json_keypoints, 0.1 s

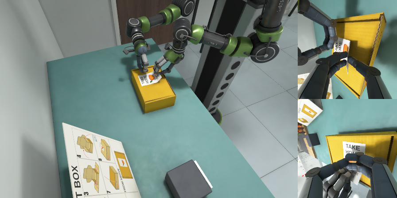R 443 65 118, 6 64 -77, -5 -77 -64, 0, tips 0 -6 129, 12 4 130, -12 4 130. L 381 87 111, 65 -6 -76, -76 6 -65, 0, tips 0 7 145, 12 -7 146, -12 -7 147. Base. Camera 690 655 714, -26 -56 -78, -92 40 2
{"right": {"points": [435.2, -11.1, 210.4, 443.3, 72.8, 124.5, 442.2, 57.5, 111.7], "thumb": [0.0, -5.5, 128.9], "index": [11.5, 4.3, 129.8], "middle": [-11.5, 3.6, 130.3]}, "left": {"points": [303.4, 93.3, 202.4, 373.6, 87.3, 104.7, 388.7, 86.1, 117.7], "thumb": [0.0, 7.2, 144.7], "index": [11.5, -6.7, 146.3], "middle": [-11.5, -6.7, 146.5]}, "base": [0.0, 0.0, 0.000]}

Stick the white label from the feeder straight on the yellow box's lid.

{"right": {"points": [436.6, 24.2, 194.4, 444.9, 108.4, 108.7, 443.8, 92.9, 95.7], "thumb": [0.0, -4.2, 128.2], "index": [11.5, 3.3, 129.7], "middle": [-11.5, 2.4, 129.8]}, "left": {"points": [307.7, 93.3, 201.6, 372.0, 87.7, 100.0, 387.9, 86.4, 112.1], "thumb": [0.0, 3.0, 142.8], "index": [11.5, -2.9, 144.5], "middle": [-11.5, -2.3, 144.5]}}
